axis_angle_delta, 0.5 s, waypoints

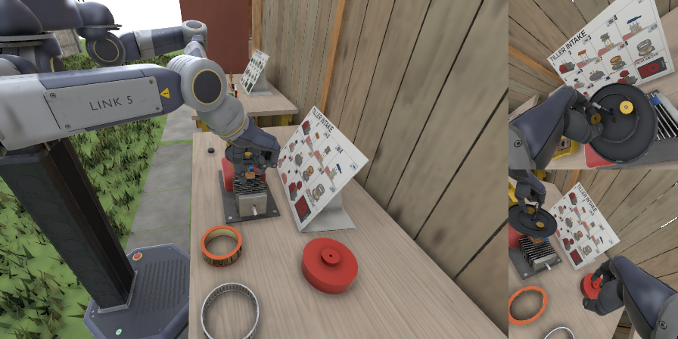R 463 -290 322, 0 0 -100, 90 43 0, 22, tips 14 21 125, 16 72 125, 7 43 74, -10 41 66, -22 39 60. L 501 45 222, 0 0 -100, -98 -18 0, 8, tips 16 -31 124, 15 -63 125, 6 -44 71, -9 -40 64, -21 -39 56. Base. Camera 380 -688 606, 18 81 -56, 98 -20 1

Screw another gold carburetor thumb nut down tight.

right position: 0.0 0.0 -0.1; gripper: 2.2; thumb: -0.1 0.0 0.0; index: 0.0 0.0 0.0; middle: 0.0 0.0 0.0; ring: 0.0 0.0 0.0; little: 0.0 0.0 0.0
left position: -0.1 0.0 0.0; rotation: 0.00 0.01 -1.00 50.2; gripper: 0.0; thumb: 0.0 -0.4 -0.1; index: 0.1 0.4 -0.1; middle: 0.0 0.0 -0.2; ring: -0.1 0.0 -0.3; little: 0.0 -0.1 -0.3
base: 0.0 0.0 0.0
